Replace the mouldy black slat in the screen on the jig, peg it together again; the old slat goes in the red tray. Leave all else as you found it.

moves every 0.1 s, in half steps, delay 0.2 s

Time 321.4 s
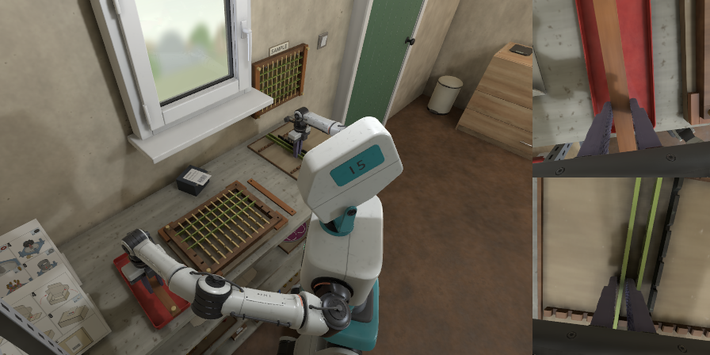C544 R548783585500600500571500571006e593707526 L409762379500600500571500571029e470686335

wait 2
R500492500
R500482500
R500472500
R499462496
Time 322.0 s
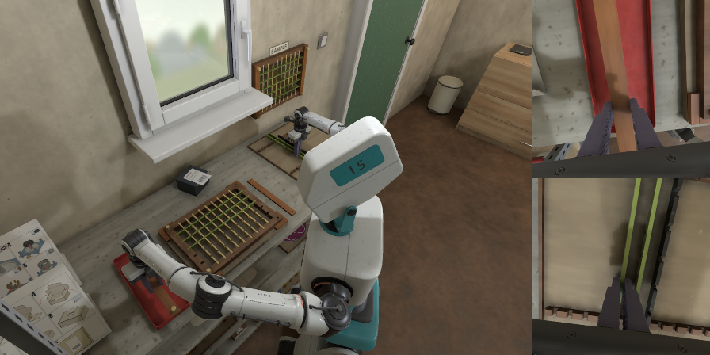C544 R548783585500600500571500571005e594707526 L409762379500600500571500571029e470686335

R492454484500494500500
R483450468500488500500
R465458442500480500500
R453470419500470500500
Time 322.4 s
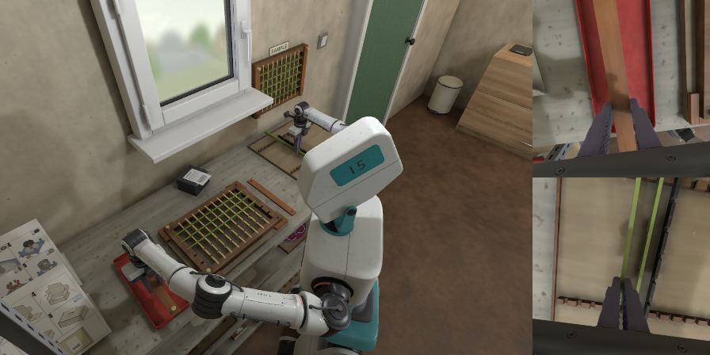C544 R546773582500600500568500573005e595706525 L409762379500600500571500571029e470686335

R450484410498466501500
R447494408498468501500
R446498406498468501500
R446500406497466499500
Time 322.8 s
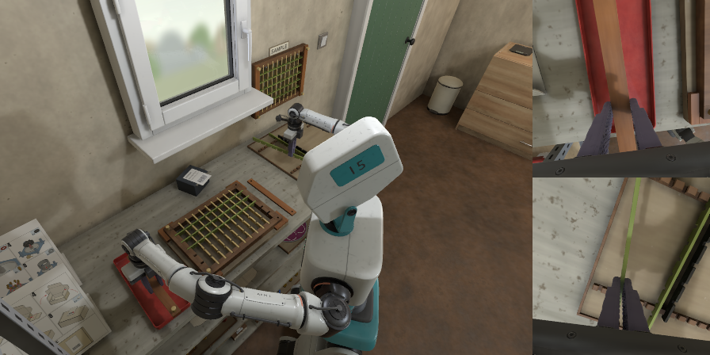C544 R536767565500600501551499586005e599705524 L409762379500600500571500571029e470686335

R446500406497466499500
R446500406498466501500
R446500406498466501500
R447500408498468501500
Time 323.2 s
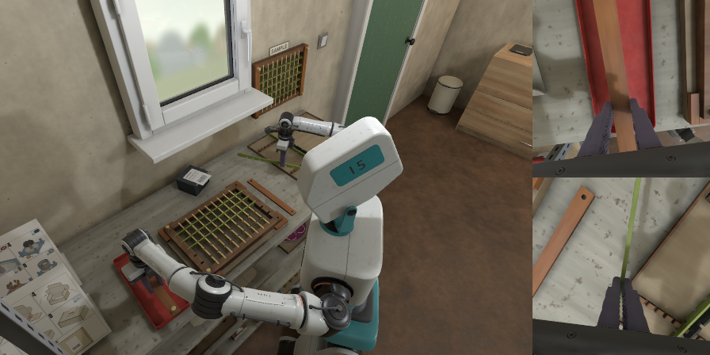C544 R524767544501600501527499596005e597705525 L409762379500600500571500571029e470686335

R447500408498468501500
R447500408498466501500
R447500408498466501500e437514509
R447500408498468501500e432510506
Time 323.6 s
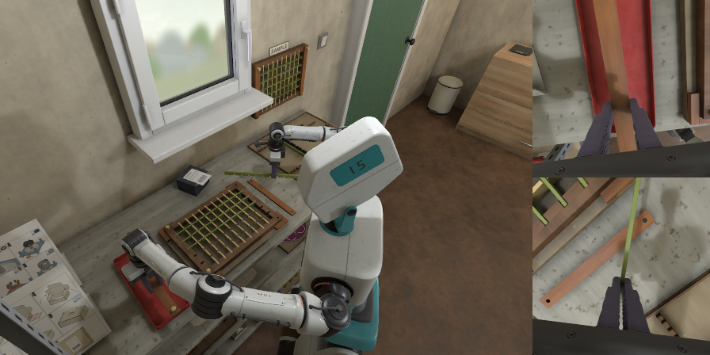C544 R513767523500600501501499600005e589708527 L409762379500600500571500571029e470686335

R445500409500468500500
R445500409500466500500
R447500408498466501500
R449500408498466501500
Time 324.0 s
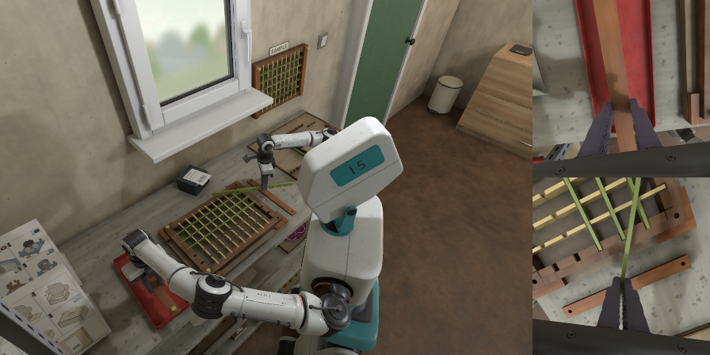C544 R501767503500600501476499597005e573711528 L409762379500600500571501571029e470686335

R448500410500466500500
R448502410500468500500e410504472
R447504408499468503500
R448504412499468503500
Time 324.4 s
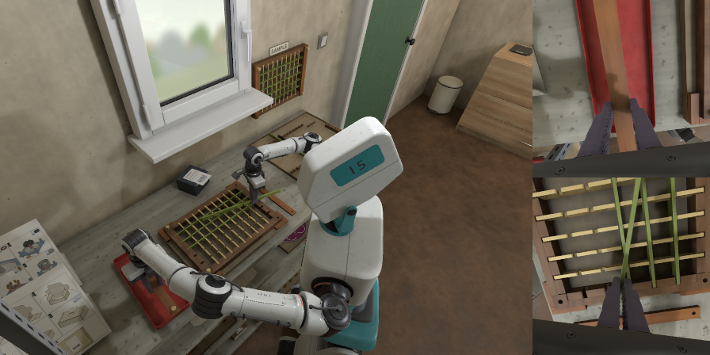C544 R491767485501600500454500589005e553715524 L409762379500600500571500571029e470686335

R455510425498472501500
R464516438498478501500
R478518461499486503500
R490516482501494502500
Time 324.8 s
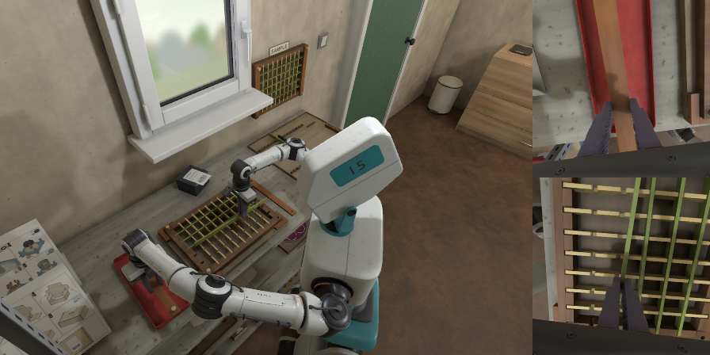C544 R479769464501600500433500574005e534716515 L409762379500600500571500571029e470686335

R496510495500498500500
R499502498
hold
hold
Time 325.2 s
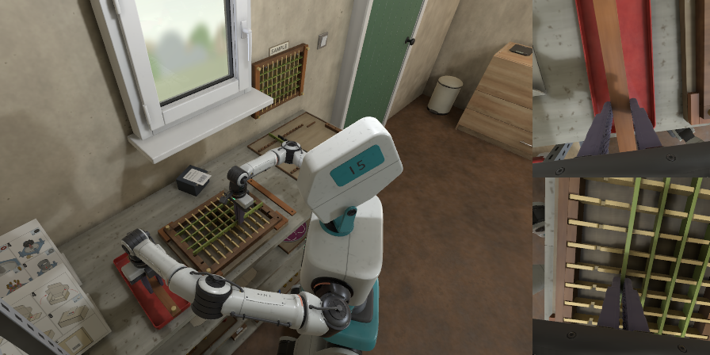C544 R477772460500600500429500571005e530717512 L409762379500600500571500571029e470686335

hold
R500500500
hold
R500504500
R503506501
R503510501
R500514500
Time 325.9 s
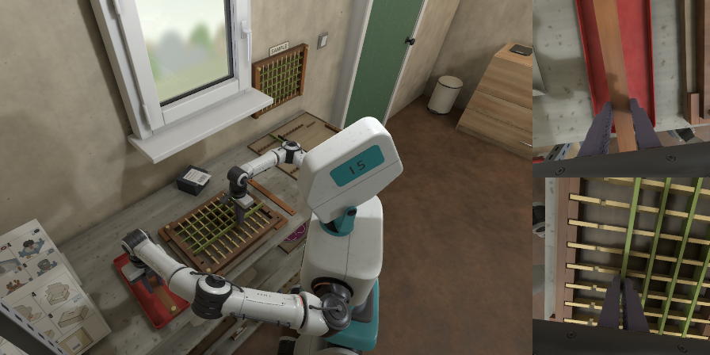C544 R477772460500600500429500571005e530717512 L409762379500600500571500571029e470686335

R499518498
R500520500
R500518500
R500516500
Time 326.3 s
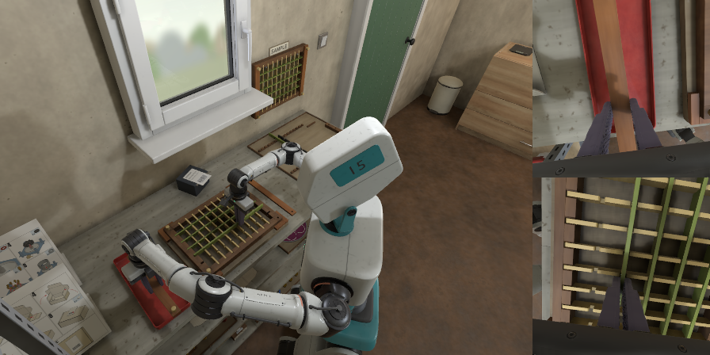C544 R477776460500600500429500571005e530719512 L409762379500600500571500571029e470686335

R500510500
hold
hold
R500502500500500500513
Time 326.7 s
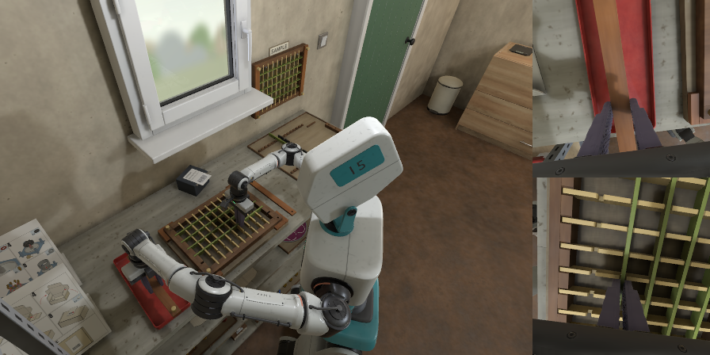C544 R477778460500600500429500571005e531720512 L409762379500600500571500571029e470686335

hold
hold
hold
R500488500
R500466500
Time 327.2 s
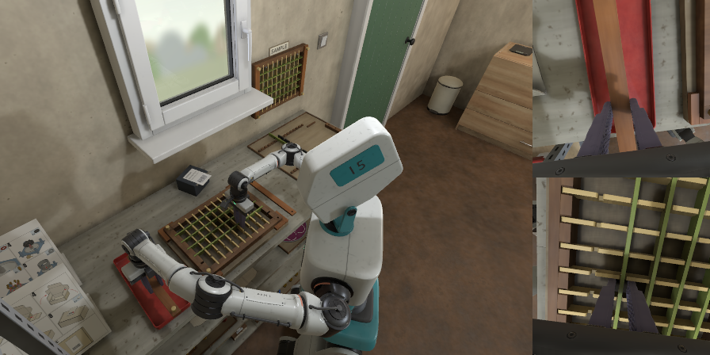C544 R477779460500600500429500571018e531720512 L409762379500600500571500571029e470686335

R509456514500504500500
R524460538500514500500
R537472565500522500500
R550484584500528500500
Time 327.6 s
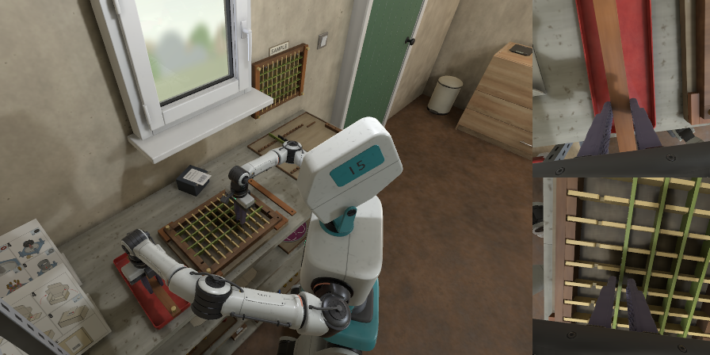C544 R478773461500600500430500572018e531718513 L409762379500600500571500571029e470686335

R555492591499532498500
R555498593499534498500
R555500593500534500500
R555500593502532499500
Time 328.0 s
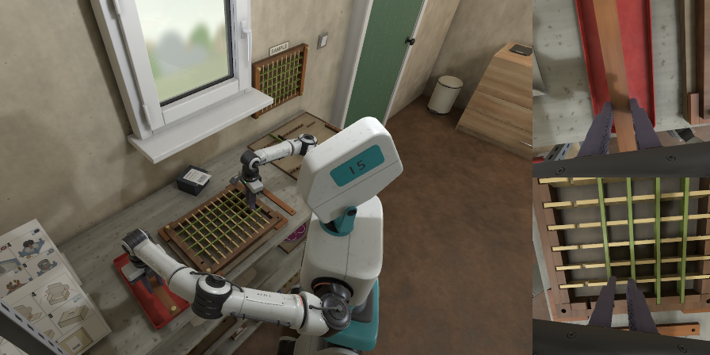C544 R489768481500600500449500586018e548715522 L409762379500600500571500571029e470687335

R555500593501532497500
R555500593499532498500
R556500595500534500500
R554500594502534499500
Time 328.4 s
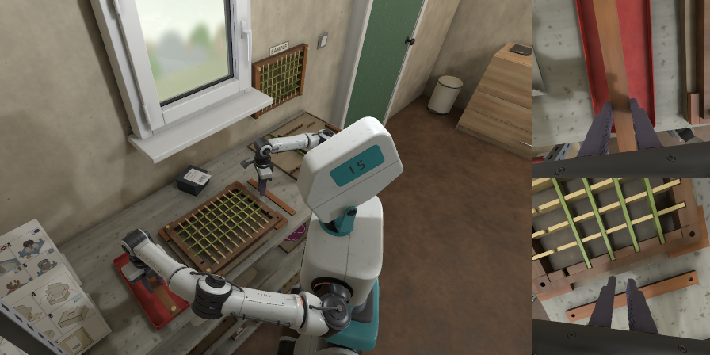C544 R500768499500600500470500595018e569713527 L409762379500600500571500571029e470687335

R555500593502532499500
R555500593500532500500
R555500593500532500500
R555500593502532499500
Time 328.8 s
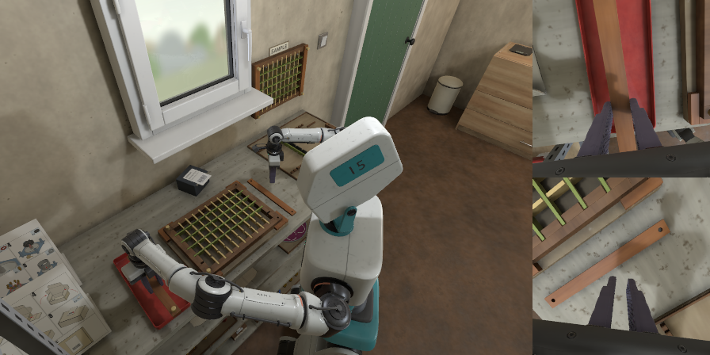C544 R514768523500600500498500600018e587709527 L409762379500600500571500571029e470686335

R554500595502534499500
R554500595502534499500
R555500593502532499500
R555500593500532500500
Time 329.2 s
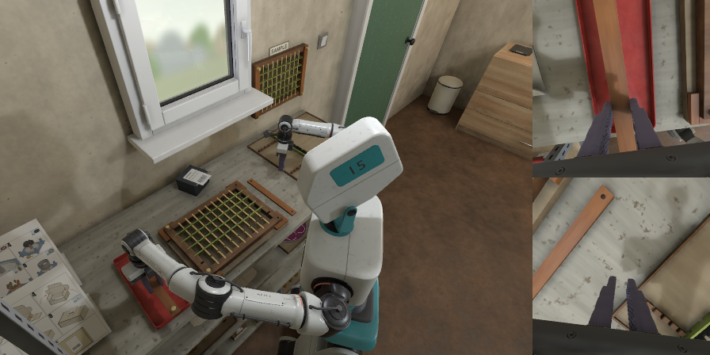C544 R526768544500600500524501597018e598705525 L409762379500600500571500571029e470686335

R555500593500532500500e504502501
R555502593502532499500e499508503
R554504594502532499500
R554508594502534499500
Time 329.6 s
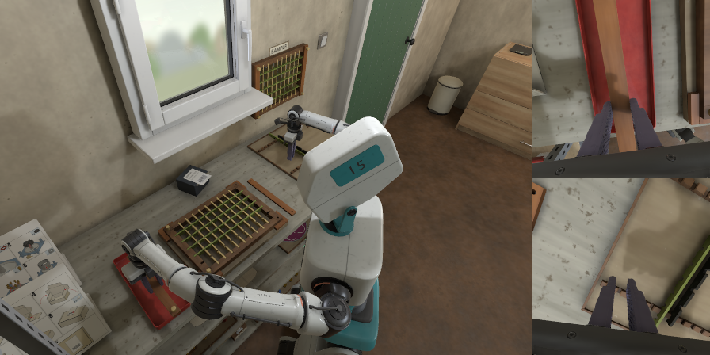C544 R537768562500600499544501590018e601704524 L409762379500600500571500571029e470686335

R548516583502530499500
R539524569502524499500
R527528548504516499500
R513526525504508499500
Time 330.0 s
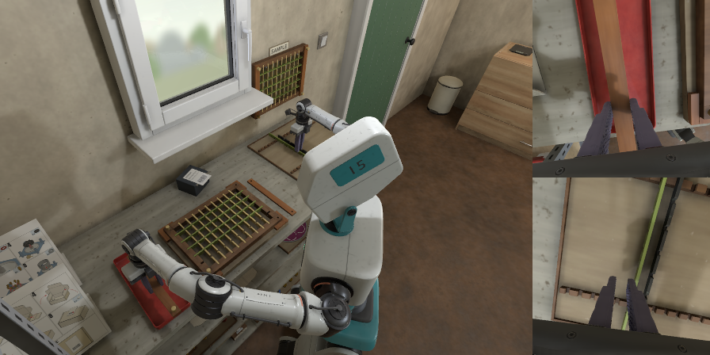C544 R549770582499600499565501576018e597706525 L409762379500600500571500571029e470686335

R504516511
R499508503
R498504501500500500500
hold
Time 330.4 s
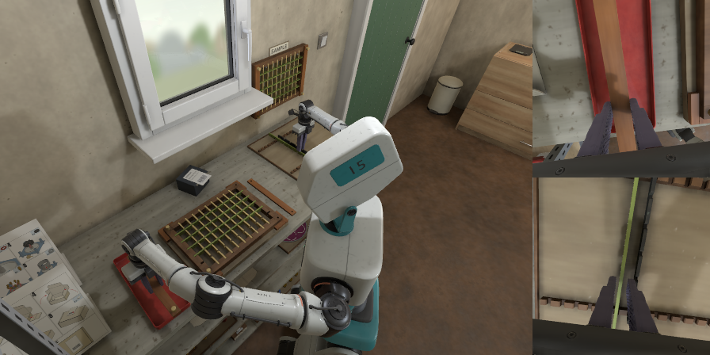C544 R553775589500600500571500570018e593707526 L409762379500600500571500571029e470686335

hold
hold
R499506498
R499516498
R500526500
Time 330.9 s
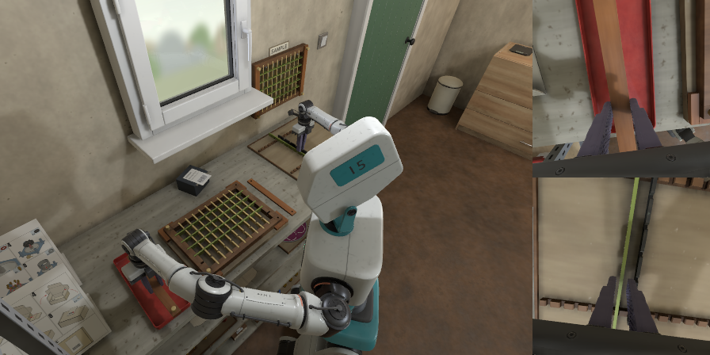C544 R552776589500600500571500570018e593707526 L409762379500600500571500571029e470686335

R500530500
R500524500
R500516500
hold
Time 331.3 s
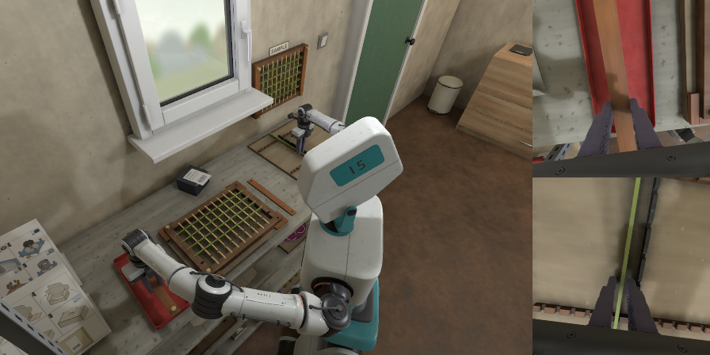C544 R552782589500600500571500570018e593707526 L409762379500600500571500571029e470686335

R500502500500498500500
R500500500500498500482
hold
hold
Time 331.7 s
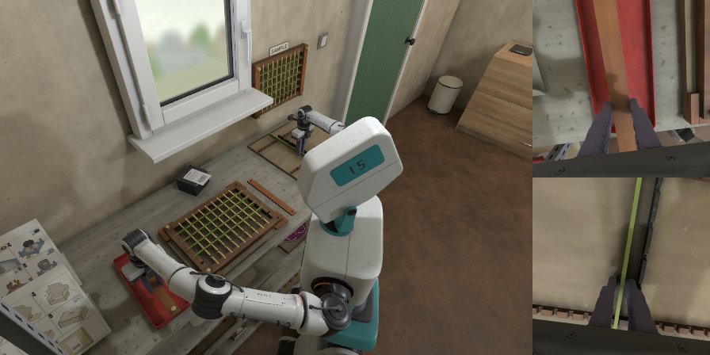C544 R552783589500600500570500571018e593708526 L409762379500600500571500571029e470686335

hold
hold
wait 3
R500492500500500500500
R500482500
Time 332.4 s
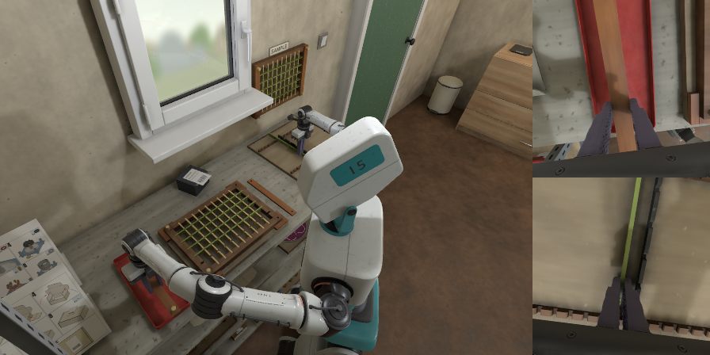C544 R552783589500600500571500571005e593708526 L409762379500600500571500571029e470686335

R500470500
R499462496
R492454484500496500500
R484450467500488500500
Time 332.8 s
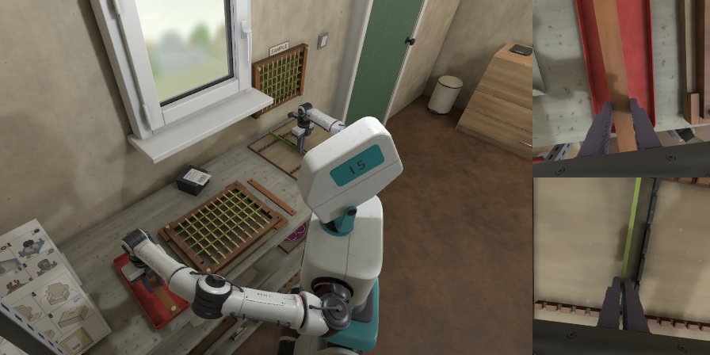C544 R552778589500600500570500571005e593707526 L409762379500600500571500571029e470686335

R471458442500480500500
R459472419500474500500
R455484408497470499500
R455492406497470499500
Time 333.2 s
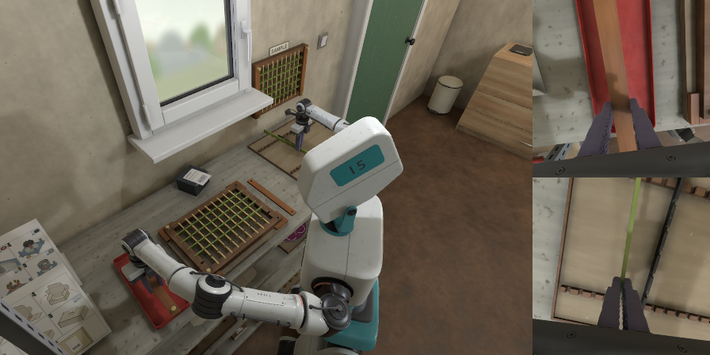C544 R547769579500600501562499578005e598705524 L409762379500600500571500571029e470686335

R453498406498470501500e515500495
R452500404496468501500e508504497
R452500404496468501500e497508503
R452502404498470501500e489506504
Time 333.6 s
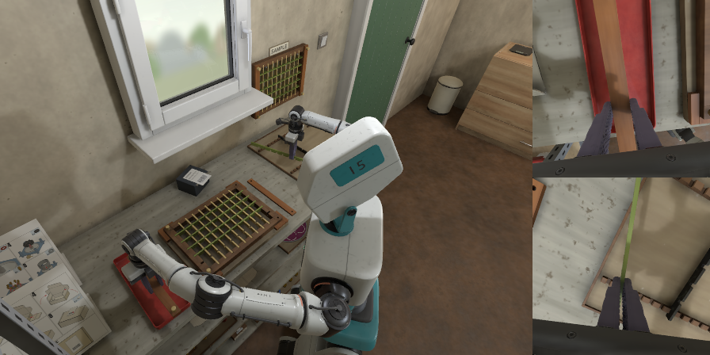C544 R537767558500600501542499591005e603703523 L409762379500600500571500571029e470687335

R453502406498470501500
R453500406497468499500
R453500406498468501500
R453500406498470501500
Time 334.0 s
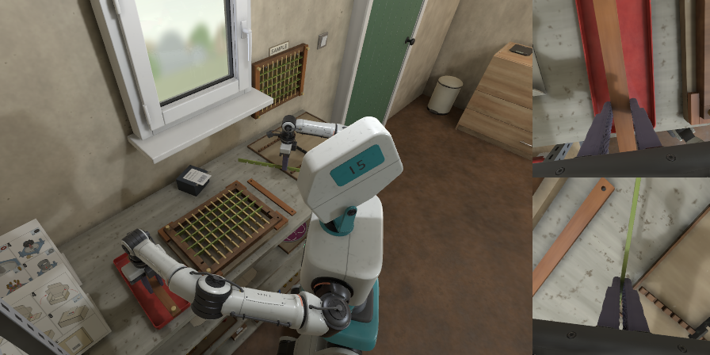C544 R527767537500600500519500598005e601704523 L409762379500600500571500571029e470686335

R453500406498470501500
R453500406500470500500
R455500406500470500500
R453500406498468501500
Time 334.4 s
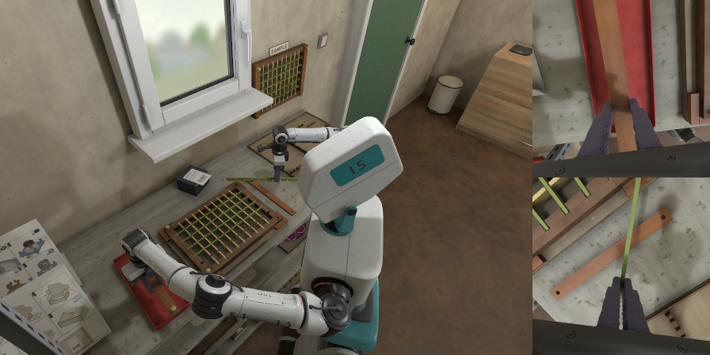C544 R516767517500600500495500600005e592707526 L409762379500600500571500571029e470686335

R453500406498468501500
R453500406498470501500
R453500406500470500500e406514492
R453500408500470500500e404506487
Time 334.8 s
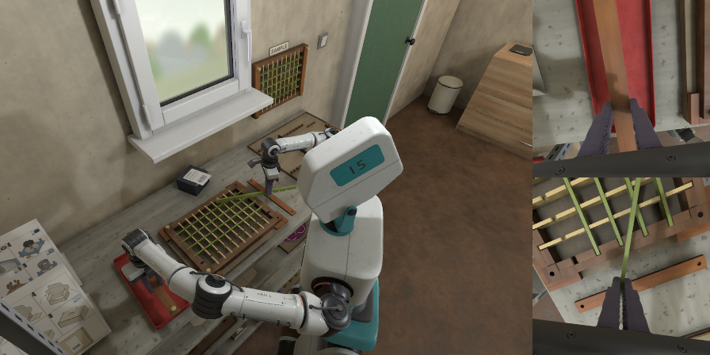C544 R506767495500600500471500596005e575711528 L409762379500600500571500571029e470686335

R455500408498470501500e403512476
R453500408498470501500e402516468
R453504408498470501500e404510461
R456506409498470501500e411508457
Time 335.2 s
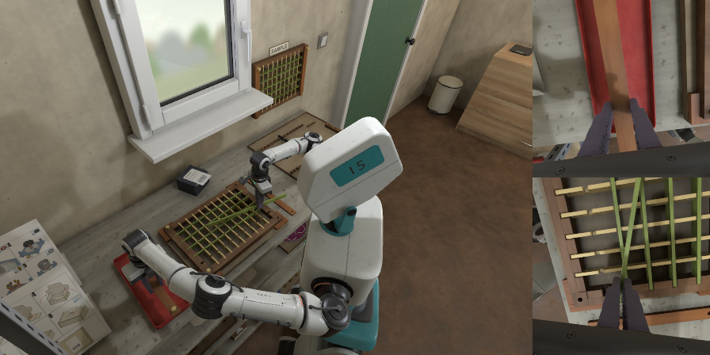C544 R496767475500600500450500587005e554714524 L409762379500600500571500571029e470687335

R460510423499474503500
R469516441501480502500
R482518462500488500500
R491516480498494501500
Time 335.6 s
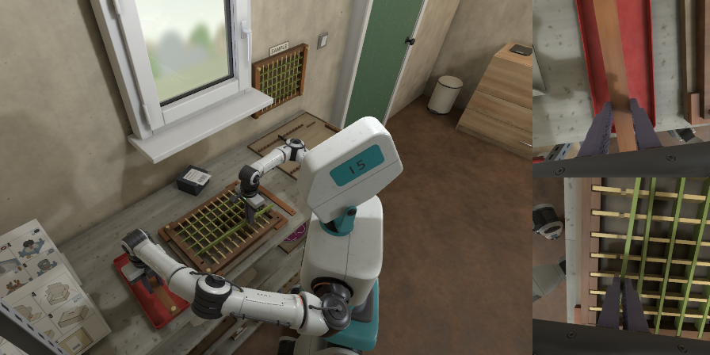C544 R487769456500600500433500574005e534716515 L409762379500600500571500571029e470686335

hold
R500502500
R500500500
hold
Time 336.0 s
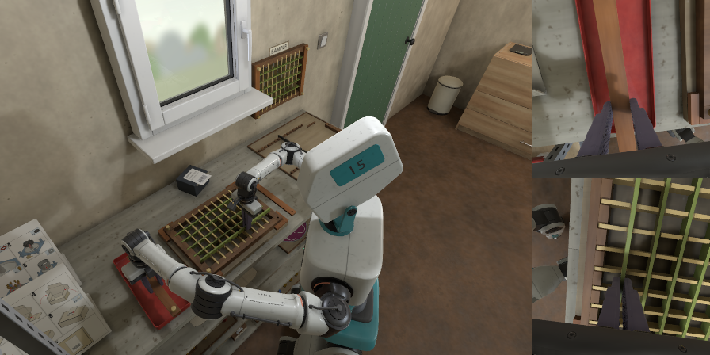C544 R485772452500600500430500571005e529718511 L409762379500600500571500571029e470686335

hold
R498502501500498500500
R498506501
R500512500
R500514500
R500516500
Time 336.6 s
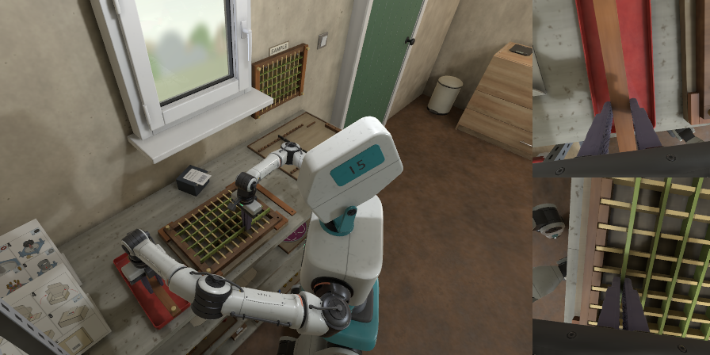C544 R485772452500600500429500571005e529718511 L409762379500600500571500571029e470686335

R500518500
R500518500
R500516500
R500510500
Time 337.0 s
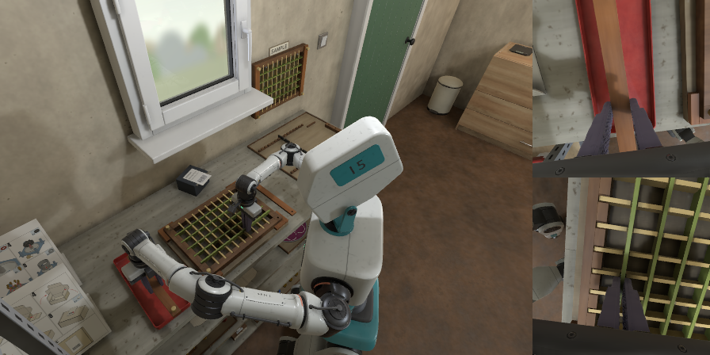C544 R485776452500600500429500571005e530720511 L409762379500600500571500571029e470686335

hold
hold
R500502500500500500513
hold
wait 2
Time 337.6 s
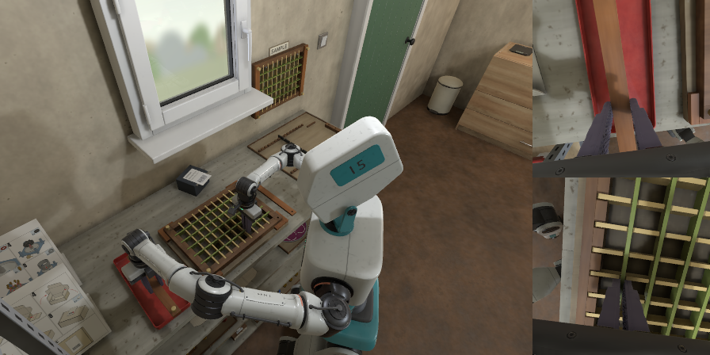C544 R485778452500600500429500571005e530721511 L409762379500600500571500571029e470686335

hold
hold
R500488500
R500466500
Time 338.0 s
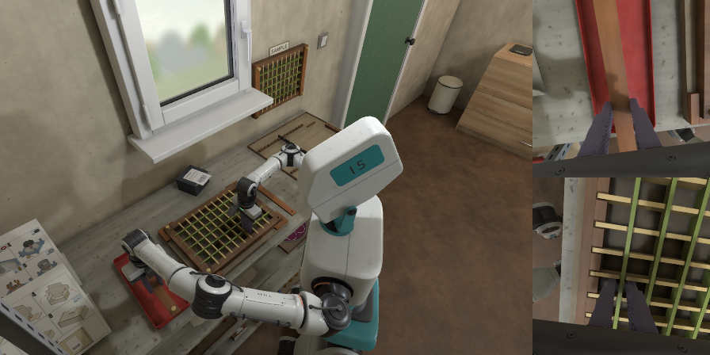C544 R485778452500600500429500571018e530721511 L409762379500600500571500571029e470686335

R506456506500504500528
R514460516500514500500
R522472526500526500500
R526484531500532500500
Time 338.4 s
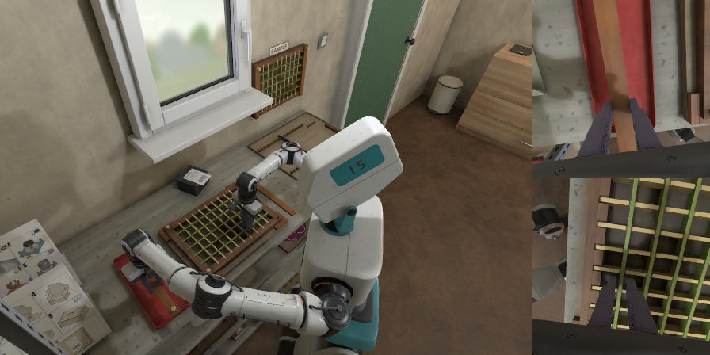C544 R486772453500600500431500573019e530719512 L409762379500600500571500571029e470686335

R529492534500534500500
R531496536499536498500
R531498536499536498500
R530500536502536499500
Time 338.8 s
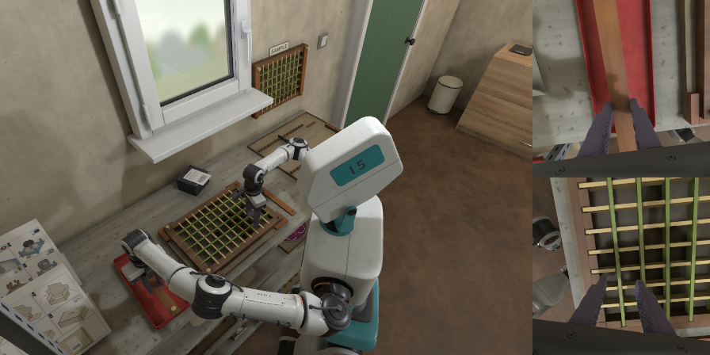C544 R492768460499600500451500587046e537717517 L409762379500600500571500571029e470686335

R529502534502534499500
R529502534500534500500
R530500536500536500500
R530500536499536498500
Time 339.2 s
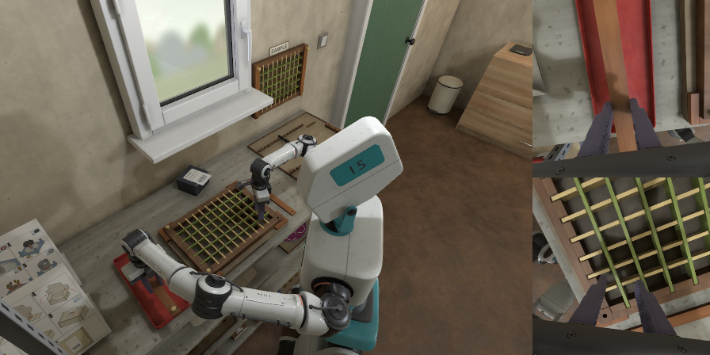C544 R498768468500600500476500597046e547716522 L409762379500600500571500571029e470686335

R530500536499534498500
R531500536500534500500
R531500536500536500500
R529500534500534500500
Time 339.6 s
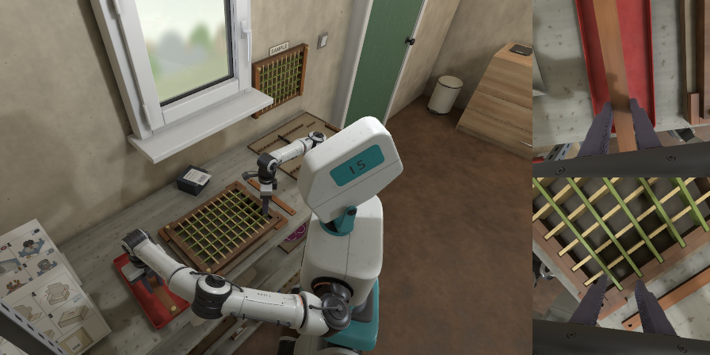C544 R504768476500600500500500600046e559715525 L409762379500600500571500571029e470686335

R529500534502534499500
R530500536501536497500
R530500536499536498500
R530500536500534500500
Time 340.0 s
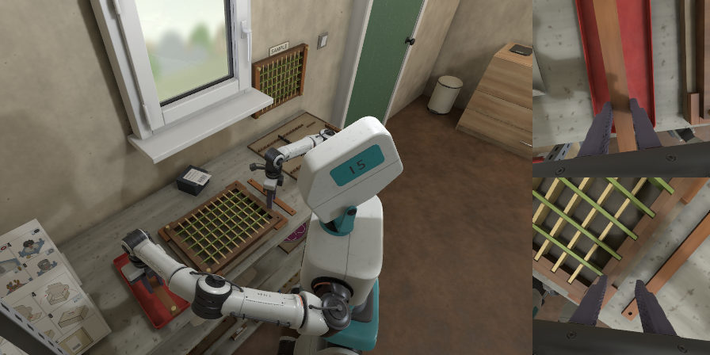C544 R511768484500600500531500595046e571712527 L409762379500600500571500571029e470686335

R529500534500534500500
R529500534500534500500
R528502531500532500500
R524504526500526500500
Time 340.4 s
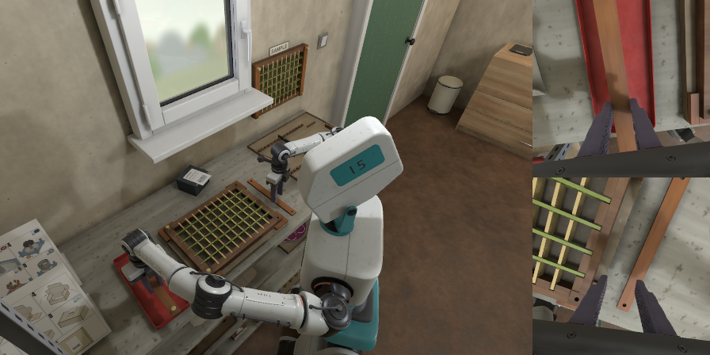C544 R518768492500600500555500583046e583709527 L409762379500600500571500571029e470686335

R517504519500518500500
R511504513500512500500
R505504507501506497500
R501502504
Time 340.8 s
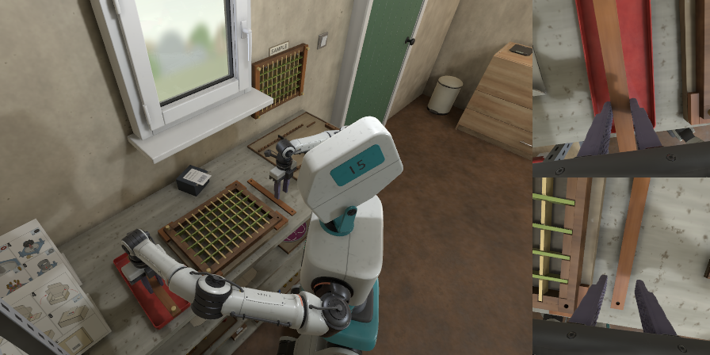C544 R522769497499600500569501573046e592707526 L409762379500600500571500571029e470686335

R500502500500500500500
R500500500
hold
hold
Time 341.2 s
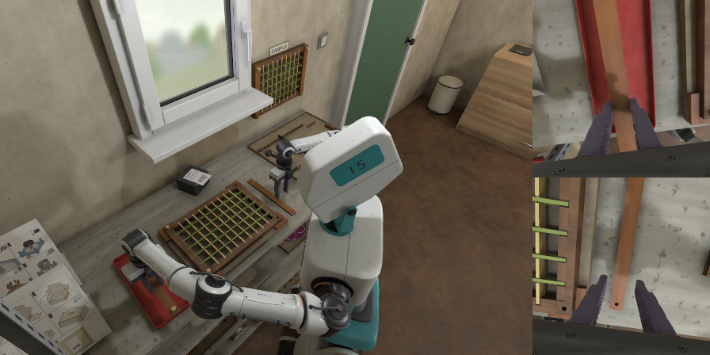C544 R523769498500600500571500571046e592707526 L409762379500600500571500571029e470686335

hold
R500510500
R500524500
R502544499500502500500
R503558501
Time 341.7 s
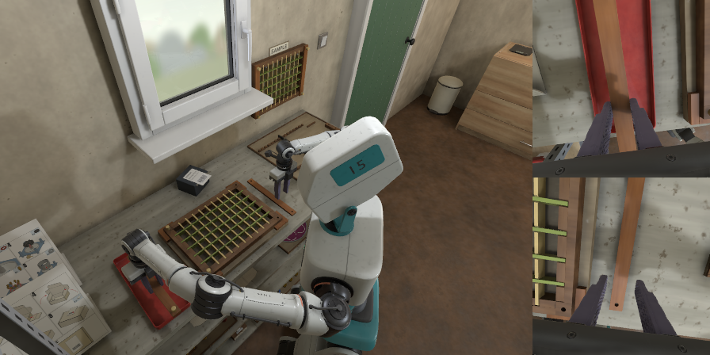C544 R523771498500600500571500571046e592707526 L409762379500600500571500571029e470686335

R501558502
R500550500
R500534500
R498520501
